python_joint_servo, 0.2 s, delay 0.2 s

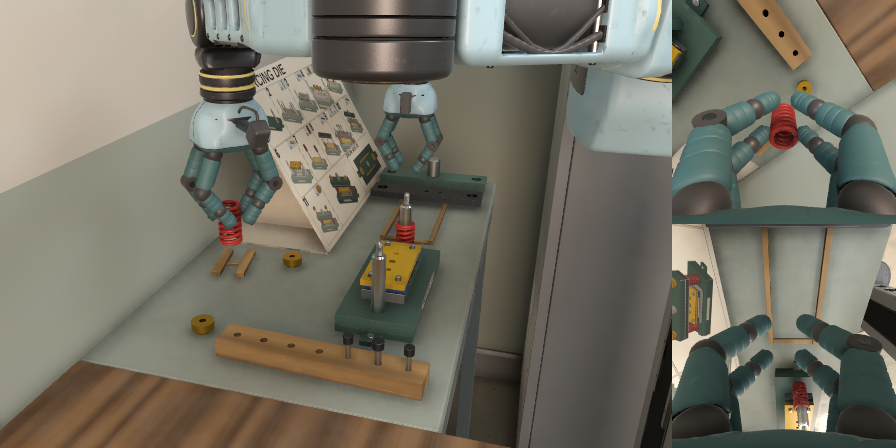R joints 84 57 -96 129 -100 83 72, 360 -170 936, 0 0 -100, -100 -1 0, 20, tips 18 -18 131, 19 18 131, -19 18 131, -19 -19 131. L joints 97 51 -100 101 -88 84 96, 488 224 986, 2 1 -100, 68 73 2, 8, tips 19 13 129, 19 -11 128, -19 -20 131, -19 19 131. Torso joints 730. Base. Camera 166 850 1273, 28 -87 -40, -95 -30 -1
right.servo_j([1.470, 0.999, -1.684, 2.257, -1.742, 1.448, 1.260])
right.gripper.move(0.020)
right.move_thumb(0.018, -0.018, 0.131)
right.move_index(0.019, 0.018, 0.131)
right.move_middle(-0.019, 0.018, 0.131)
right.move_ring(-0.019, -0.019, 0.131)
left.servo_j([1.689, 0.897, -1.748, 1.766, -1.534, 1.465, 1.679])
left.gripper.move(0.008)
left.move_thumb(0.019, 0.013, 0.129)
left.move_index(0.019, -0.011, 0.128)
left.move_middle(-0.019, -0.020, 0.131)
left.move_ring(-0.019, 0.019, 0.131)
torso.move(0.730)
base.move(0.000, 0.000, 0.000)

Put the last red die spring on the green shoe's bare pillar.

right.servo_j([1.473, 0.998, -1.682, 2.257, -1.740, 1.451, 1.260])
right.gripper.move(0.021)
right.move_index(0.019, 0.019, 0.131)
right.move_ring(-0.019, -0.018, 0.131)
left.servo_j([1.808, 1.079, -1.657, 2.275, -1.406, 1.592, 1.627])
left.gripper.move(0.007)
left.move_middle(-0.019, -0.009, 0.127)
left.move_ring(-0.019, 0.009, 0.128)
torso.move(0.729)
